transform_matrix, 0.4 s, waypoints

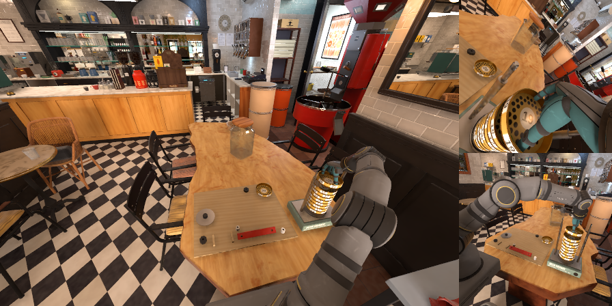R 463 -415 286, -1 0 -100, 99 -15 -1, 52, tips 5 -7 103, 15 78 105, 5 37 62. Base. Camera 27 140 788, 81 -16 -56, -20 -98 0
matrix: 0.149 0.989 -0.007 0.463 0.989 -0.149 0.002 -0.415 0.001 -0.007 -1.000 0.286; gripper: 0.052; thumb: 0.005 -0.007 0.103; index: 0.015 0.078 0.105; middle: 0.005 0.037 0.062
base: 0.000 0.000 0.000

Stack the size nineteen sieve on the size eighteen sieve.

matrix: 0.149 0.989 -0.001 0.465 0.989 -0.149 -0.002 -0.415 -0.002 -0.001 -1.000 0.286; gripper: 0.081; thumb: 0.003 -0.027 0.094; index: 0.016 0.097 0.100; middle: 0.005 0.037 0.063
